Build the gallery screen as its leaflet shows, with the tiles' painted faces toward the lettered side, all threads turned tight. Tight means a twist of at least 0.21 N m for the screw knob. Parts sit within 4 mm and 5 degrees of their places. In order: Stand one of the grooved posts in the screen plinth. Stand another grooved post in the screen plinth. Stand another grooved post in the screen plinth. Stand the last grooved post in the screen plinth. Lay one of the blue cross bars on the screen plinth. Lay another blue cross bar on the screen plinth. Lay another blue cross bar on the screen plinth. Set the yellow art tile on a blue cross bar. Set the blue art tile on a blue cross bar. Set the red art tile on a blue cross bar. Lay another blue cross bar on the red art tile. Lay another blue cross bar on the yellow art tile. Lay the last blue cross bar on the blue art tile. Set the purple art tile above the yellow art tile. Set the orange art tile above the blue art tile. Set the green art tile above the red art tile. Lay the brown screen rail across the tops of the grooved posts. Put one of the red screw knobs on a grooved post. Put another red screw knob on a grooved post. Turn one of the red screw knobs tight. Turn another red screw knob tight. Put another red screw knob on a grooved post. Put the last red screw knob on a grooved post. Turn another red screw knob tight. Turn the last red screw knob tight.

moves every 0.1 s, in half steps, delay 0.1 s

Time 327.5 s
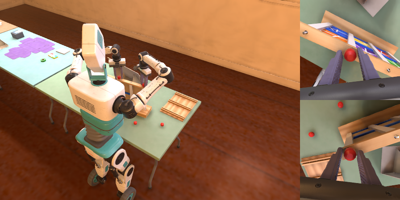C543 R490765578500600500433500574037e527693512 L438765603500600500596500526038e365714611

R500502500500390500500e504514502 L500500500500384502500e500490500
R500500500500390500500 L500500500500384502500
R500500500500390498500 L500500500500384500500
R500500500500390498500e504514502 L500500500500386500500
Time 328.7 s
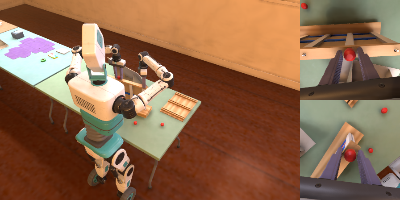C543 R490765578500600499512500401037e530703514 L438764603500600500403500524038e364709610

R500500500502390500500 L500500500498386500500
R500500500502390500500 L500500500498384500500
R500500500500390500500e500508502 L500500500500384502500e498488498
R500500500500390500500 L500500500500386502500
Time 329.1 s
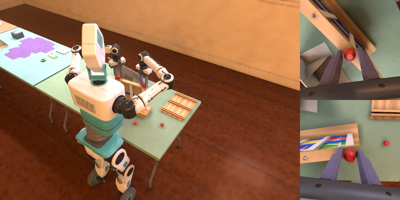C543 R490765578500600500582500443037e530705514 L438765603500600499420500440038e363707610

R500500500500390500500 L500500500500394500500
R500502500500390500500e500506502 L500500500500434500500
R500500500500398500500 L500500500500476500500
R500500500500438500500
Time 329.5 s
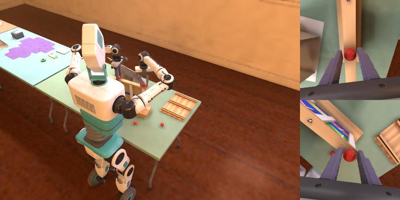C543 R490765578500600500598500522037e530707515 L438765603500600499470499405038e363705609

R500500500500478500500
hold
hold
R500500500500504500463 L500500500500502500463
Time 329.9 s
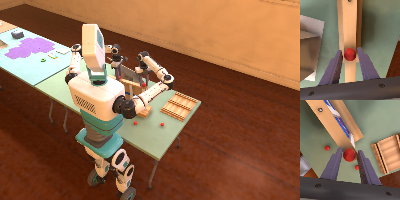C543 R490765578500600500592500540037e530708515 L438765603500600499470499405038e363705609

R500500500500508500500 L500500500500506500500
R500500500500518500500 L500500500500518500500
R500500500500534500500 L500500500500536500500
R500500500500566500500 L500500500500570500500e498500500
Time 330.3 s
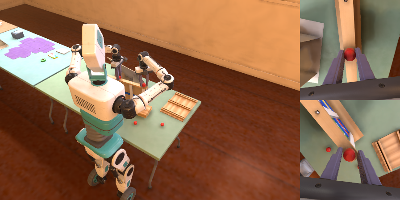C543 R490765578500600500596500530029e530708515 L438765603500600500460500408028e363705609

R500500500500596500500e498488500 L500500500500600498500
R500500500500608500500 L500500500500612498500
R500500500500610500500 L500500500500614500500
R500500500500610500500e500488496 L502500500500616500500
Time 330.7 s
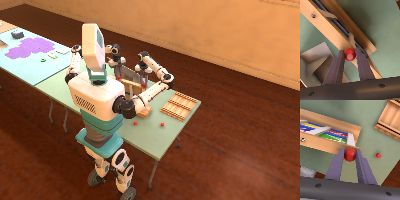C543 R490765578500600500592500460028e530706515 L438765603500600500409500459028e363706609

R500500500500610500500 L500500500500616500500
R500500500500612500500 L500500500500614500500
R500500500500612500500e498488496 L500500500500614500500e500502502
R500500500500610500500 L500500500500616500500
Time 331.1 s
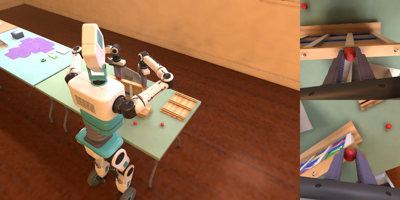C543 R490765578500600499531500405028e530704514 L438765603500600500410500544028e364709610

R500500500500610500500 L500500500500616500500
R500500502500610500500e496484500 L500500500500616500500
R500500502500610500500 L500500500500616500500
R500500500500610498500 L500500500500614500500
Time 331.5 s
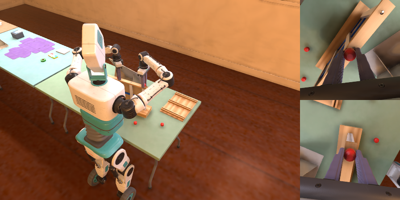C543 R490765578499600499450499413028e529701514 L438765603500600500477501597028e364711610

R500500500502610498500e498484496 L500500500500614500500e500504500
R502500500502610500500 L500500500500616500500
R502500500500612500500e496482496 L500500500500616500500
R502500500500612500500 L500500500500616500500
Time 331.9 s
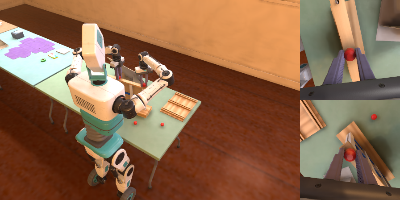C543 R490765578499600500402499480028e529698513 L438765603500600499560500580028e365712610

R500500500500610500500 L498500500500616500500e502502500
R500500500500610500500 L500500500500614498500
R500500500500610500500e492480500 L500500500500614498500
R500500500500610500500 L500500500500616500500
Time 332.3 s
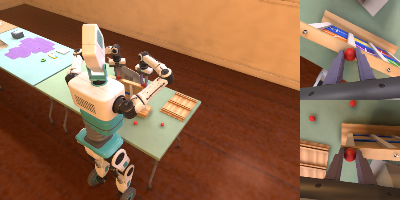C543 R490765578499600500420500560028e528695512 L438765603500600499600500505028e365714611

R500500500500610500500 L500500500500616500500
R500500500500610500500e490478498 L500500500500616500500
R500500502500610500500 L500500500500616498500e500504500
R500500500500610500500 L500500500500614498500
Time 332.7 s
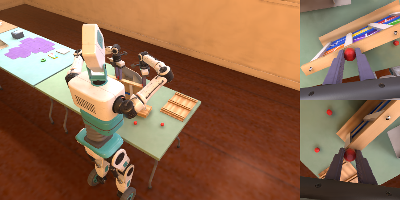C543 R490765578500600500491500600028e526691512 L438765603500600499567500426028e365716611

R500500500500610500500 L500500500500606500500
R500500500500612500500e488476498 L500500500500566500500
R500500500500604500500 L500500500500524500500
R500500500500564500500
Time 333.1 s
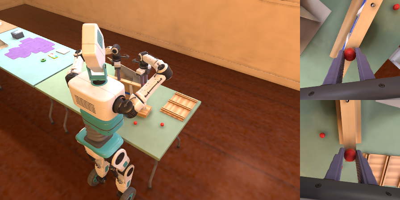C543 R490765578500600500568501573028e524686512 L438765603500600500512500401028e366717611

hold
hold
hold
R500500500500498500510 L500500500500498500510
R500500500500494500500 L500500500500494500500
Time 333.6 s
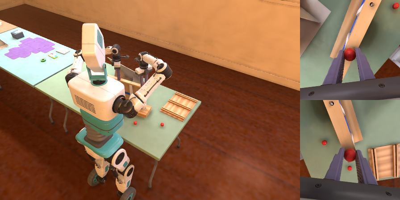C543 R490765578500600500580501560028e523684511 L438765603500600500511500401028e366717611

R500500500502482500500 L500500500500482500500
R500500500502464500500 L500500500500464500500
R500500500500432500500e504510502 L500500500500432500500e496490500
R500500500500402498500 L500500502500404500500
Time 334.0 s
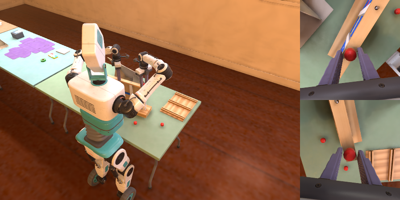C543 R490765578499600500570500571038e524685511 L438765603500600500526500403038e366717611

R500500502500388500500 L500500502500392500500
R500502500500384500500e510522504 L500500500500390500500
R500500500500384500500 L500500500500388500500
R500500500500386498500 L500500498500388500500e496492500
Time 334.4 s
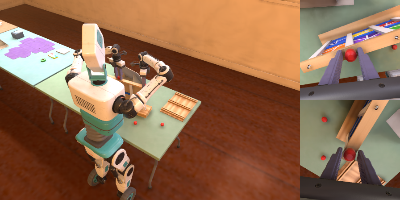C543 R490765578500600500497500600038e526690512 L438765603500600500586500449038e365715611

R500500500500386500500 L500500500498390500500
R500500500500384500500 L500500500498390500500
R500502500500386500500e502518502 L500502500500388502500e500490498
R500500500500386498500 L500500500500388502500
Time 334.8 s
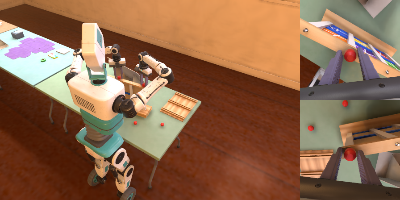C543 R490765578500600500421500562038e528695513 L438765603501600499595500531038e364714611

R500498500500384498500 L500498500500390500500
R500500500500384500500e504514504 L500498500500390500500
R500502500500386500500 L500500500500390502500
R500500500500386500500 L500500500498388500500e500488498
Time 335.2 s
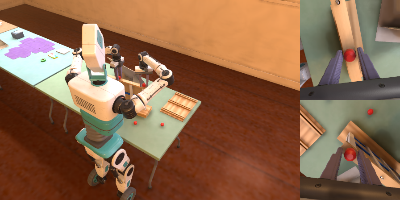C543 R490765578500600500402500479038e529698513 L438765603500600500540500592038e364712610

R500500500500386500500e502512502 L500500500500388500500
R500500500500386500500 L500500500500390500500
R500500500500384498500 L500500498500390500500
R500500500500384498500e502510502 L500502500498388500500
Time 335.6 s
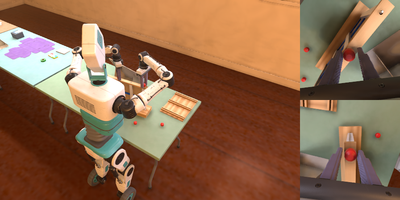C543 R490765578499600500453500412038e529701514 L438765603500600500457500591038e364710610

R500500500500386500500 L500500500498388500500
R500500500500394500500 L500500500500390500500
R502502500500434500500 L500500500500390502500e498488498
R500500500500476500500e500496498 L500500500500390502500
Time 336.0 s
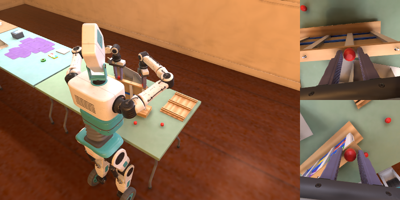C543 R490765578500600500541500409038e530705514 L438765603500600500402500518038e364708610

L500500500500388500500
L500500500500396500500
L500500500500436500500
hold
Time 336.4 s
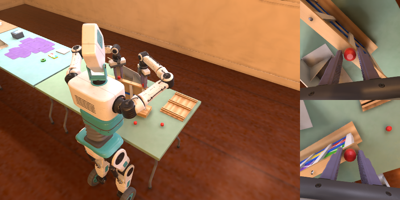C543 R490765578500600500545500411038e530704514 L438765603500600500414500448038e364707610

hold
L500500500500500500500
hold
hold
R500500500500502500462 L500500500500502500463
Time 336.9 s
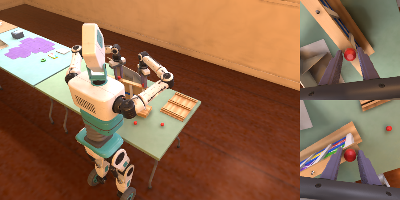C543 R490765578500600500545500411038e530704514 L438765603500600500420500440038e364707610

R500500500500506500500 L500500500500506500500
R500500500500518500500 L500500500500518500500
R500500500500536500500 L500500500500536500500
R502500500500568500500 L500500500500566500500
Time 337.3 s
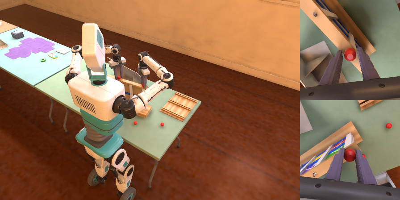C543 R490765578500600500536500407028e530704514 L438765603500600500414500449038e364707610

R502500500500596500500e500488496 L500500500500592498500e498504500
R500500500500608500500 L500500500500604498500
R500500500500612500500 L498500500500608500500
R500500500500612500500e498486496 L500500500500608500500
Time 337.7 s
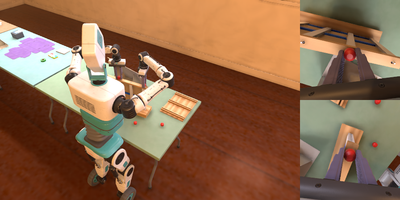C543 R490765578500600500465500406027e530702514 L438765603501600500401501516028e363708610

R500500500500612500500 L500500500500606500500e504502500
R500500500500612500500 L500500500500606500500
R500500500500612500500e496484498 L500500500500608500500
R502500500500614500500 L500500500500608500500
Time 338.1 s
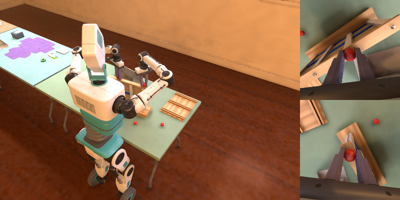C543 R490765578500600500403500474028e529698513 L438765603500600499453501588028e364711610

R502500500500614500500 L500500500502608500500
R502500502500614500500e494480498 L500500500502608500500e500504500
R502500502500616500500 L498500500500608500500
R502500500500616500500 L498500500500608498500
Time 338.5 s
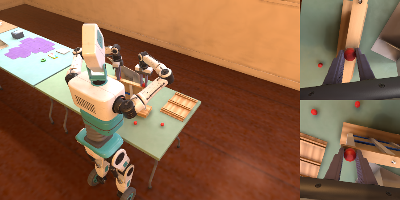C543 R490765578500600500417500556029e528695513 L438765603500600499532501595028e365712610

R502500498500606500500e494480496 L498500500500608498500
R500500498500566500500 L500500502500610498500
R500500500500524500500 L500500502502612500500e502500500
L500500502502610500500
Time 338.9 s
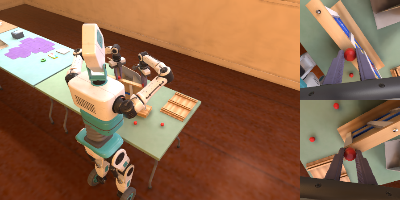C543 R491765578500600500453500588028e527692512 L438765603500600499586500551029e365714611

L500500500500602498500
L500500500500564498500
L500500500500524500500
L502500500500506500500
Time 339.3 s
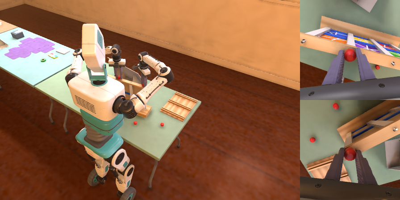C543 R491765578500600500454500589027e527692512 L438765603500600500600500495028e365715611

hold
hold
R498500500500544500500 L500500500500542500500
R498500498500584502500 L500500500500582500500
R500500500500598502500e492482498 L500500500500594500500e500500500
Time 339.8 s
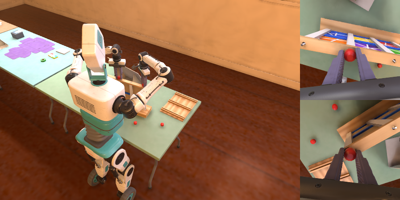C543 R490765578500600500465500594029e526691512 L438765603500600500598500482028e365715611

R502500500500592500500 L500500500500592500500
R500500502500558500500 L500500500500560498500
hold
hold
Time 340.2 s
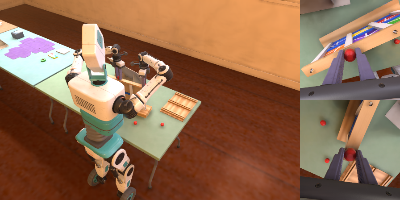C543 R490765578500600500525500597028e525689512 L438765603500600500571500429028e365716611

R500500500
R500500500500502500514 L500500500500502500525
hold
hold
hold
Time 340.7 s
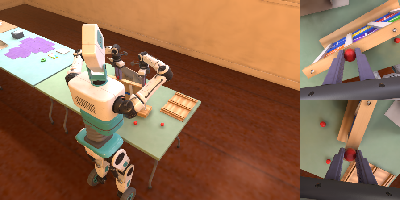C543 R490765578500600500526500597028e525689512 L438765603500600500570500429029e365716611

hold
hold
R500498500
R500490500 L500490500
R502478500 L500476500500498500500e500474498
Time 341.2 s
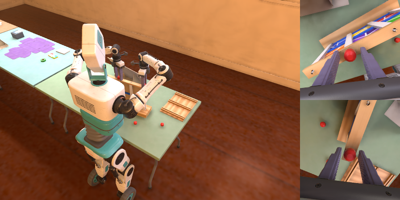C543 R490764578500600500526500596042e525688512 L438764603500600500570500429053e365715611

R508464494 L500452498500492500500e500456496
R518454484 L500434498500486500500e504442492
R535458469 L504434490500472502500e508440490
R551470455 L512448478500458500500e516456492
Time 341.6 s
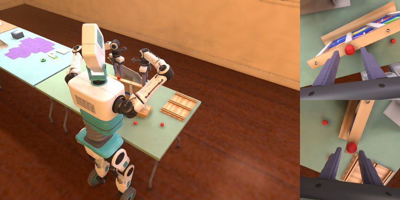C543 R495756574500600500527500596042e527685506 L438752602500600500578500438053e366704609

R565484445 L523484460500448500500e522478496
R573494440 L531518447500442500500e532490499
R575498436 L537542437500438500500e542496499
R575498436 L542554431498438500500
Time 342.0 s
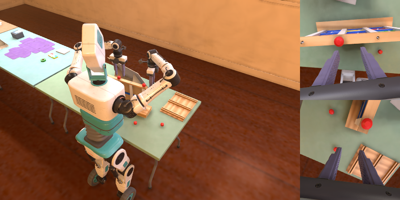C543 R508753563500600500526500596042e534685495 L443752593500600500596500470053e370700609

R577498436 L540560427498438500500
R577498436e526516425 L540560427500438500500
R575498436e520514424 L542560429500438500500
R575496436e516518428 L542560429500436500500e568520492
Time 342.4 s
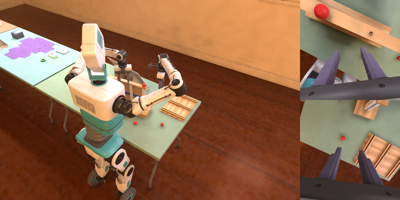C543 R527753547499600500526500596042e542689473 L454767575500600500597500523053e386702608

R575498436e514524430 L542560427500436500500
R575498438e509526434 L542558427500438498500
R577498436e505526438 L542558429500438498500
R575498438e503526444 L542560429498438498500
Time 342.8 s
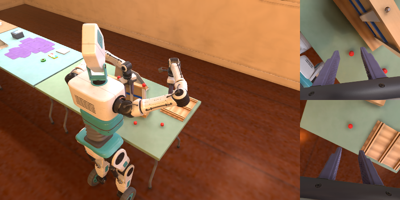C543 R542752535499600500526500596042e545694462 L462778561500600501580500561053e399705605

R567498443e501522452 L540562431498438500500
R557498451e499518462 L535564437500438500500
R541498465e499512476 L529572451500438498500
R524498481 L521580466500438498500
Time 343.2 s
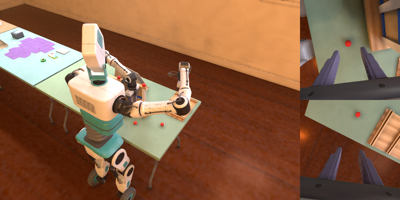C543 R556752523499600500526500596042e545699451 L470793546499600500543500590053e415710598

R510500492 L510588482500436498500
L504594492498438498500
R500500500 L500590498498444498500
L498578500500454500500
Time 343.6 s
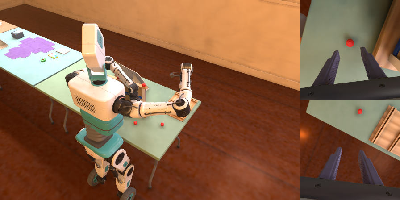C543 R558752521500600500526500596042e545700449 L472813543500600500497500600053e421721594

L500554502500468500500
L500532500500480500500e502514496
L500514500500490500500
hold
